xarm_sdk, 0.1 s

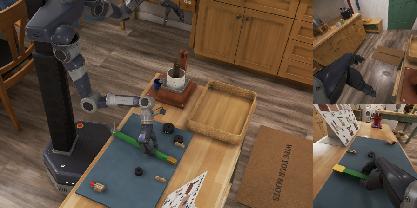R 541 -431 32, 47 -20 -86, -40 -92 0, 11, tips 15 33 124, 24 59 126, 6 59 125, -10 40 62, -21 39 56. L 524 348 292, 18 -27 -95, -82 -57 1, 96, tips 15 12 123, 21 -106 124, 4 -106 125, -13 -107 122, -28 -104 102. Base. Camera 695 -1633 1450, -9 73 -68, 99 15 3
right.set_servo_cartesian([541.1, -430.9, 32.2, 179.9, -30.9, -23.3])
right.set_gripper_position(96)
right.move_thumb(15.2, 33.2, 124.2)
right.move_index(24.4, 58.8, 125.7)
right.move_middle(6.0, 59.2, 125.0)
right.move_ring(-10.1, 40.1, 62.4)
right.move_little(-21.3, 39.3, 56.5)
left.set_servo_cartesian([523.7, 348.0, 291.8, 179.3, -18.9, -55.3])
left.set_gripper_position(850)
left.move_thumb(15.0, 12.0, 123.1)
left.move_index(21.1, -105.6, 124.2)
left.move_middle(4.0, -106.2, 125.3)
left.move_ring(-12.6, -106.9, 121.5)
left.move_little(-28.1, -104.4, 102.2)
base.move(0.0, 0.0, 0.0)

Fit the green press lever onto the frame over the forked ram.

right.set_servo_cartesian([541.1, -430.6, 32.3, 179.9, -30.9, -23.3])
right.set_gripper_position(0)
right.move_thumb(17.3, 52.0, 117.7)
right.move_index(22.2, 47.6, 121.8)
right.move_middle(5.5, 50.1, 120.8)
right.move_ring(-10.2, 40.2, 60.1)
right.move_little(-20.3, 40.4, 54.5)
left.set_servo_cartesian([523.6, 348.1, 291.8, 179.4, -18.9, -55.3])
